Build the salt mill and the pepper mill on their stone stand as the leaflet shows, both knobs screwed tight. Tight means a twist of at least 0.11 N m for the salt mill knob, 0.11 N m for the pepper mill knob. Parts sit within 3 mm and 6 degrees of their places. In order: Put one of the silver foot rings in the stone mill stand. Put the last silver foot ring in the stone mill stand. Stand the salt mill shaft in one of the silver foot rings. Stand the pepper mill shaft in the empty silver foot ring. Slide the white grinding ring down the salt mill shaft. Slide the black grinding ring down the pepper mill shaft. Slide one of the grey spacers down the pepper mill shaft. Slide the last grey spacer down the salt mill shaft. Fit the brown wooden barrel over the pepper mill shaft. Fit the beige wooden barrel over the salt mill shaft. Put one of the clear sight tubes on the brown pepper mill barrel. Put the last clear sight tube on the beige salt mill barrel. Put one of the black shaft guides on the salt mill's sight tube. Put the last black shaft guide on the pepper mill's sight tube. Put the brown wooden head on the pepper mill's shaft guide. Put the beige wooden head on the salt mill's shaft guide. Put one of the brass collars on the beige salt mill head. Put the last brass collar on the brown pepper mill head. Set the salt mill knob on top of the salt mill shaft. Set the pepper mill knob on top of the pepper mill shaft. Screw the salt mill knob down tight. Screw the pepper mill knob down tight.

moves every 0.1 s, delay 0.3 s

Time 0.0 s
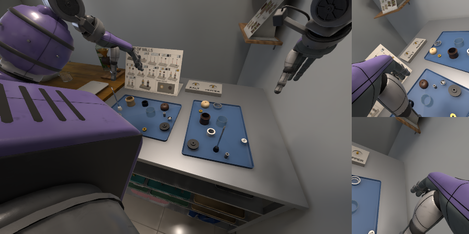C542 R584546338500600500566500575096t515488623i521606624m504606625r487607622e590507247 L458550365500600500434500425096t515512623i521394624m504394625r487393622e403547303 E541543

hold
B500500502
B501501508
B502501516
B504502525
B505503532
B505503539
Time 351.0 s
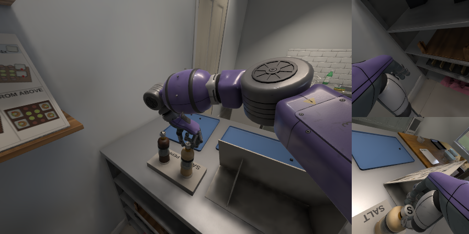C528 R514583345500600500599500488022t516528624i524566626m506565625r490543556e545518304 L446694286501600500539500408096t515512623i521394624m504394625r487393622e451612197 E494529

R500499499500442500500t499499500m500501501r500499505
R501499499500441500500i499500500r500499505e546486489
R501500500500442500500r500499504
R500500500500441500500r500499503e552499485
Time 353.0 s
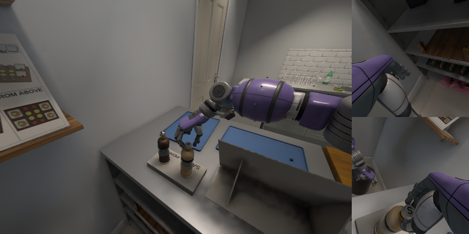C528 R515582345500600500403500475031t515524624i524569625m506569626r490540566e582533300 L446694287500600500539500408096t515512623i521394624m504394625r487393622e451612197 E494529

R499499500501450498500
R500500500500466498500
R501500500500481498500
R501500500501491498500
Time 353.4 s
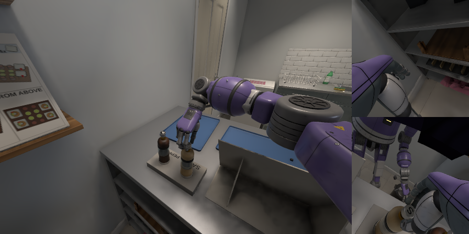C528 R514582345499600500444499417031t515524624i524569625m506569626r490540566e562534306 L446694286500600500539500408096t515512623i521394624m504394625r487393622e451612196 E494529

R500499501501497499500
hold
hold
Rt500504500i500496500m500496500
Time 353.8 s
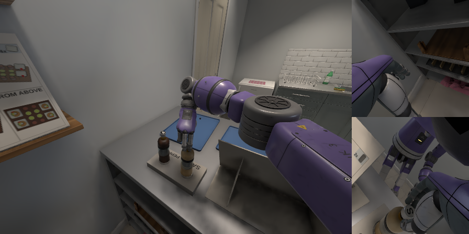C528 R514582345499600500476499403031t515524624i524569625m506569626r490540566e549534307 L446694286501600500539500408096t515512623i521394624m504394625r487393622e451612196 E494529

R501500500t500505500i500495500m500495500
R501501500500501499500t500505500m500494500
Rt500505500i500495500m500494500
R500500500t500504500i500495500
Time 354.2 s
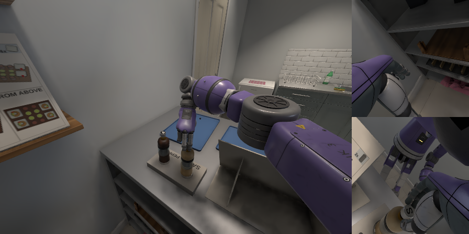C528 R514582345500600500476500403027t515526624i524568625m506568626r490540566e549534307 L446694286501600500539500408096t515512623i521394624m504394625r487393622e451612196 E494529

R500500500500502500500t500504499i500499500m500498499
R500500500500507500500t501509498i499498499m500497498r500501498
R500500500500515501500t501513496i499496498m500495497r500500497e518497500
R500500500500530501500t502512496
